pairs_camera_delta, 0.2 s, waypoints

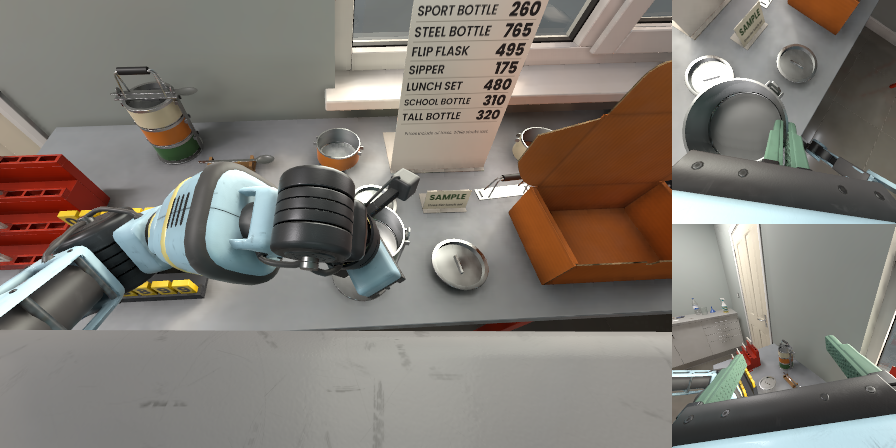R 91 -219 164, -85 -40 34, 50 -81 30, 110. L 75 57 422, 45 30 84, 40 78 -49, 5. Base. Camera 534, 0 -54 -84

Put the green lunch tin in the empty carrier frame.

R: position x=+0 y=+0 z=+0 | L: position x=-1 y=+18 z=+30 rotation rx=+0.1 ry=+0.0 rz=+0.0 grip=-5
